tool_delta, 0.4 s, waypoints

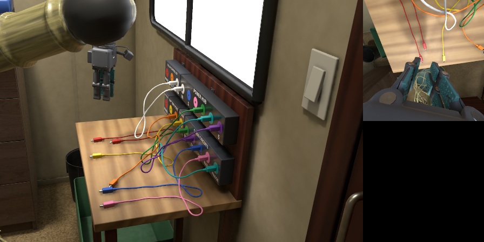R -226 426 1156, -6 100 1, -15 0 -99, 26. Camera 1366, 2 41 91, 100 -4 0

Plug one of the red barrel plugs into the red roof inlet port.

R512501589495500437500
